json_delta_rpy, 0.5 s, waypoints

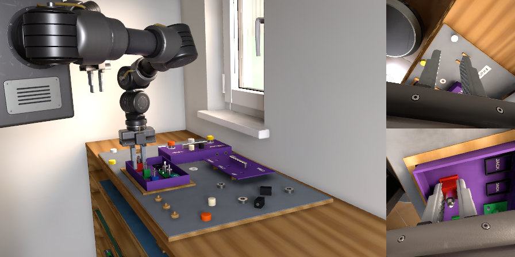R 420 42 37, 0 0 -100, 97 -26 0, 19. L 450 375 263, 0 0 -100, 99 14 0, 30. Base. Camera -222 -1069 420, 61 77 -21, 78 -62 -4

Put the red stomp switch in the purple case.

{"right": {"position": {"x": -0.2, "y": 1.2, "z": 0.8}, "grip": 0.31}, "left": {"position": {"x": -0.3, "y": 0.3, "z": 0.1}}}
